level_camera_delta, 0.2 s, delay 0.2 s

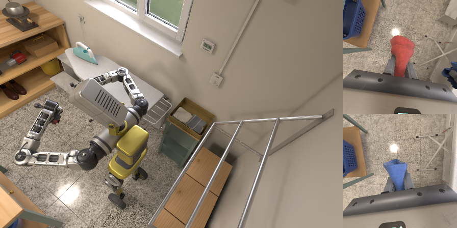R -475 1142 842, -28 95 13, 43 0 90, 18. L -578 1112 659, -28 95 14, 42 0 91, 23. Base. Camera 2195, 14 80 58, 98 -18 0

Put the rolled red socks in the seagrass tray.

R501500501500500500498 L500500501500501500499 B501500453
